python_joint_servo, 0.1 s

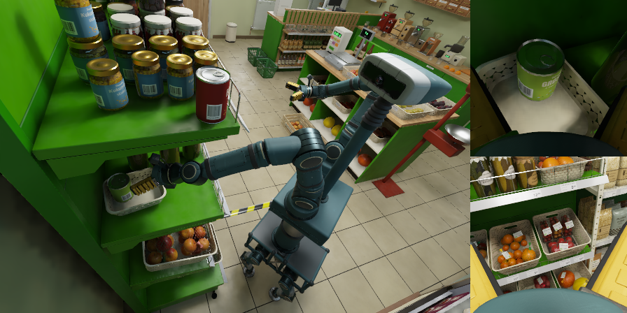R joints 9 -9 -21 132 84 61 42, 449 -269 1350, 75 66 -7, 66 -75 6, 87. L joints 16 5 -30 100 105 14 56, 511 634 1344, 82 44 -36, 47 -88 0, 87. Torso joints 221. Camera 32 860 1956, 36 -60 -71, -78 -62 13
right.servo_j([0.164, -0.156, -0.367, 2.295, 1.467, 1.069, 0.726])
right.gripper.move(0.087)
left.servo_j([0.284, 0.093, -0.518, 1.740, 1.839, 0.238, 0.986])
left.gripper.move(0.087)
torso.move(0.221)

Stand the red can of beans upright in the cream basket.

right.servo_j([0.164, -0.157, -0.367, 2.296, 1.466, 1.070, 0.726])
left.servo_j([0.309, 0.035, -0.528, 1.774, 1.718, 0.278, 1.069])
